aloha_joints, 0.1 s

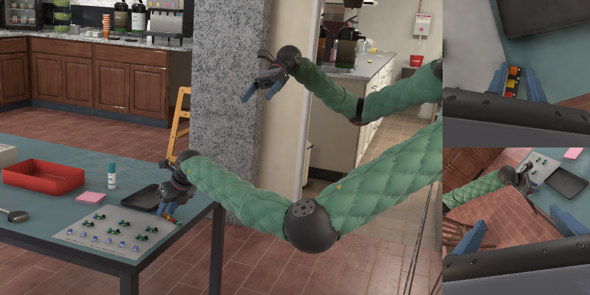R joints 41 52 -30 125 -100 65 12, 708 -180 365, 41 70 -58, 73 -64 -26, 110. L joints 54 26 -66 81 49 -62 -170, 938 47 20, 41 -26 -87, -62 -78 -6, 32. Torso joints 714. Camera 514 1445 667, 18 -94 -28, -98 -20 6
[0.949, 0.459, -1.154, 1.417, 0.856, -1.088, -2.960, 0.29, 0.707, 0.909, -0.522, 2.182, -1.744, 1.129, 0.215, 1.00, 0.714]

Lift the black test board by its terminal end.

[0.946, 0.458, -1.155, 1.413, 0.854, -1.084, -2.961, 0.29, 0.707, 0.909, -0.522, 2.182, -1.744, 1.129, 0.215, 1.00, 0.714]
